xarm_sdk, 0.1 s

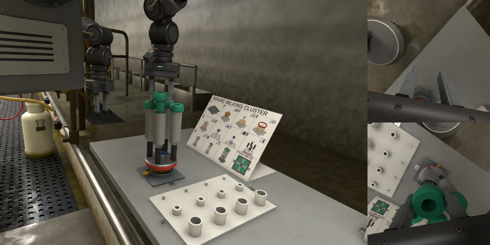R 507 -45 307, -1 0 -100, -37 93 0, 50. L 500 261 214, 0 0 -100, 99 11 0, 35. Base. Camera -111 -530 460, 81 51 -29, 55 -83 7
right.set_servo_cartesian([507.5, -44.6, 307.0, -180.0, -0.5, -158.5])
right.set_gripper_position(390)
left.set_servo_cartesian([499.9, 260.6, 213.9, -180.0, 0.0, 96.2])
left.set_gripper_position(271)
base.move(0.0, 0.0, 0.0)

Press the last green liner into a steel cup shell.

right.set_servo_cartesian([507.6, -44.6, 272.8, -180.2, 0.1, -158.5])
right.set_gripper_position(318)
left.set_servo_cartesian([499.7, 260.5, 214.0, -180.0, 0.0, 96.2])
base.move(-0.1, 0.0, 0.0)
